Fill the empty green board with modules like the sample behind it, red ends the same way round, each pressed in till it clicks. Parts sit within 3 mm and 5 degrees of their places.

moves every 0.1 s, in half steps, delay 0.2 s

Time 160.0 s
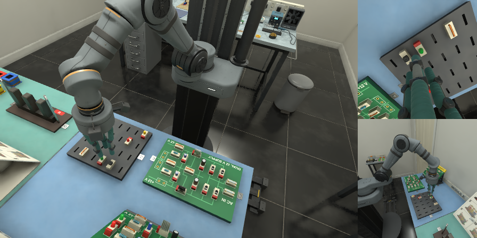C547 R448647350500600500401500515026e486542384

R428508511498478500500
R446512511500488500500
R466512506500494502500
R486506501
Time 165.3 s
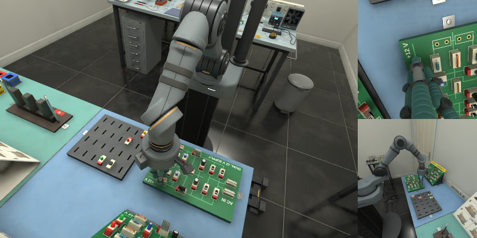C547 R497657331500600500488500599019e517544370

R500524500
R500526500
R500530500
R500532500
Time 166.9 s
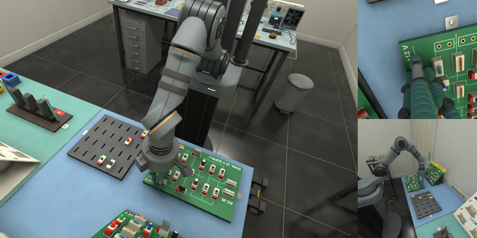C547 R497660331500600500488500599026e517546369

R496462502
R478450509500508500500
R457452516500522500500
R431464523500544500500
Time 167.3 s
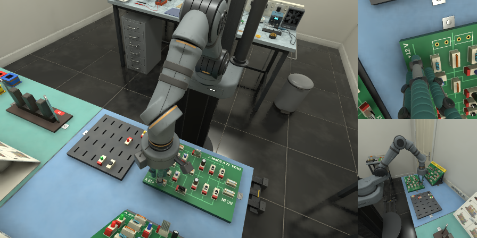C547 R496655331500600500488500599026e517544371

R415478528500566500500
R417492530500582500500
R425498528500590500500
R431500525500592500500
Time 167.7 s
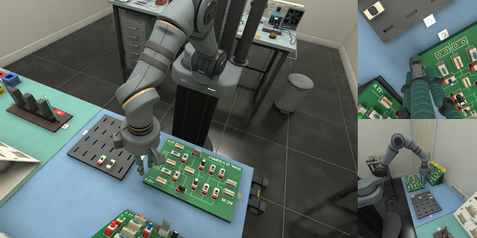C547 R481648336500600499526501596026e511541376

R433500523500592500500
R427502525502592500500
R419502528502588500500
R419504528500568502500
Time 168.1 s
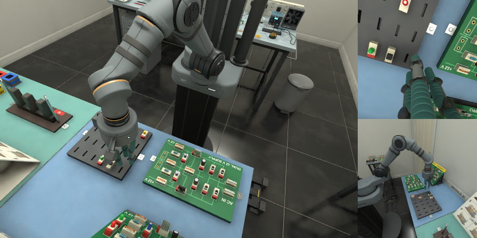C547 R467648342500600499581500558026e503543379

R425506528500546502500
R441510521500528500500
R457514514500514500500
R476510507
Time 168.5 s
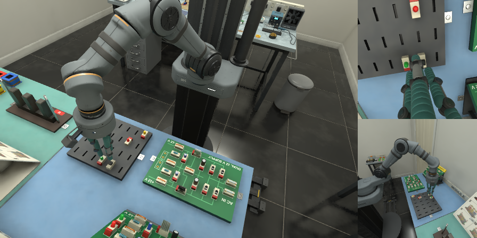C547 R450649348500600500599500516026e492547381

hold
R500498500500500502500
hold
hold
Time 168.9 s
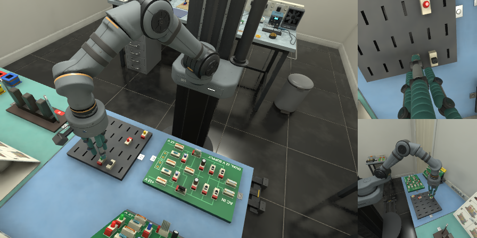C547 R446650349500600500599500512026e487549381

R500516500
R500532500
R500544500
R500542500
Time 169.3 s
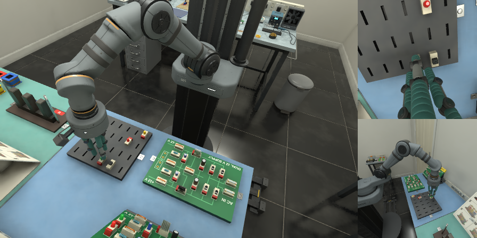C547 R446652349500600500599500512026e487549381

R500532500
R500518500
R500508500
hold
